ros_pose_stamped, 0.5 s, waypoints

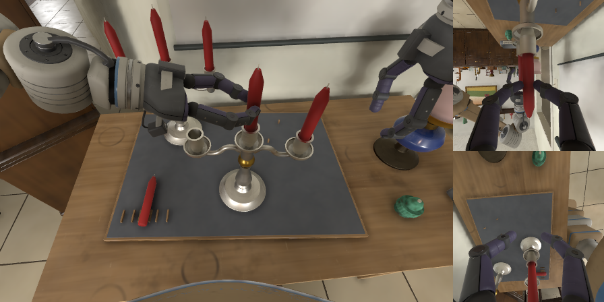R 345 -261 281, 0 0 -100, -99 11 0, 41, tips 0 -29 146, 0 29 147. L 345 -36 312, 17 -92 -35, 98 19 -1, 14, tips 0 16 146, 0 -15 147. Base. Head -1 54. Camera 99 -1 529, 59 -1 -81, -1 -100 0
right_pose: {position: {x: 0.3449, y: -0.2610, z: 0.2814}, orientation: {x: -0.666, y: 0.746, z: -0.001, w: 0.002}}
right_gripper: {position: 0.0415}
right_thumb: {thumb_x: 0.0000, thumb_y: -0.0292, thumb_z: 0.1457}
right_index: {index_x: 0.0000, index_y: 0.0289, index_z: 0.1466}
left_pose: {position: {x: 0.3452, y: -0.0364, z: 0.3124}, orientation: {x: 0.520, y: 0.634, z: -0.368, w: 0.438}}
left_gripper: {position: 0.0144}
left_thumb: {thumb_x: 0.0000, thumb_y: 0.0157, thumb_z: 0.1457}
left_index: {index_x: 0.0000, index_y: -0.0153, index_z: 0.1465}
base: {forward: 0.0000, left: 0.0000, turn_left: 0.000}
head: {pan: -0.012, tilt: 0.937}

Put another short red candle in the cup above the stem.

right_pose: {position: {x: 0.3448, y: -0.2612, z: 0.2813}, orientation: {x: -0.666, y: 0.746, z: -0.001, w: 0.002}}
right_gripper: {position: 0.0418}
right_thumb: {thumb_x: 0.0000, thumb_y: -0.0293, thumb_z: 0.1456}
right_index: {index_x: 0.0000, index_y: 0.0293, index_z: 0.1465}
left_pose: {position: {x: 0.3456, y: -0.0368, z: 0.3056}, orientation: {x: 0.520, y: 0.634, z: -0.368, w: 0.439}}
left_gripper: {position: 0.0002}
left_thumb: {thumb_x: 0.0000, thumb_y: 0.0102, thumb_z: 0.1437}
left_index: {index_x: 0.0000, index_y: -0.0068, index_z: 0.1435}
